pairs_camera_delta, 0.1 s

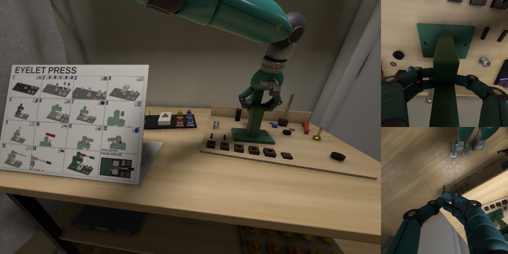R 353 -30 -99, 0 90 44, -80 -27 54, 0, tips 0 -7 145, 12 3 146, -12 3 146. L 243 -67 476, 5 70 72, -98 -9 16, 28, tips 0 24 129, 12 -22 130, -12 -21 131. Base. Head 37 26. Camera 265, 0 -90 -44

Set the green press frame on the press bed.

R: position x=-1 y=+0 z=-1 thumb thumb_x=+0 thumb_y=+1 thumb_z=+0 index index_x=+0 index_y=-1 index_z=-1 middle middle_x=+0 middle_y=-1 middle_z=-1 | L: position x=-14 y=-21 z=-6 rotation rx=-0.5 ry=+2.5 rz=+1.3 grip=-15 thumb thumb_x=+0 thumb_y=-15 thumb_z=-8 index index_x=+0 index_y=+14 index_z=-6 middle middle_x=+0 middle_y=+15 middle_z=-7 | base forward=+0 left=+0 turn_left=+0.0
